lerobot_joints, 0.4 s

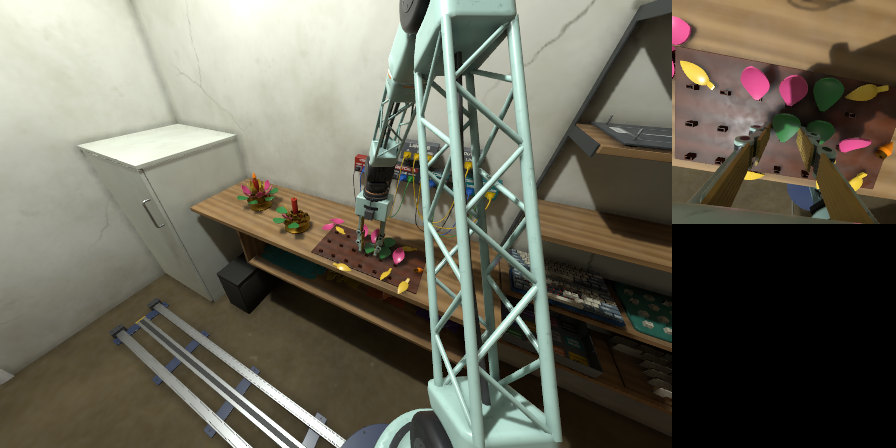R joints 17 35 115 2 32 28, 669 -184 44, -4 3 -100, -72 -69 1, 52. Torso joints 18. Base. Head -20 37. Camera 62 181 682, 75 -27 -60, -34 -94 0
{"j1.pos": 16.5, "j2.pos": 35.3, "j3.pos": 115.4, "j4.pos": 1.8, "j5.pos": 32.0, "j6.pos": 28.2, "grip.pos": 30, "t1.pos": 17.9, "forward.pos": 0.0, "left.pos": 0.0, "turn_left.pos": 0.0, "pan.pos": -19.7, "tilt.pos": 36.7}

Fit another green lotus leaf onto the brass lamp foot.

{"j1.pos": 16.5, "j2.pos": 35.3, "j3.pos": 115.4, "j4.pos": 1.8, "j5.pos": 32.0, "j6.pos": 28.2, "grip.pos": 22, "t1.pos": 17.9, "forward.pos": -0.1, "left.pos": 0.0, "turn_left.pos": 0.0, "pan.pos": -19.7, "tilt.pos": 36.7}
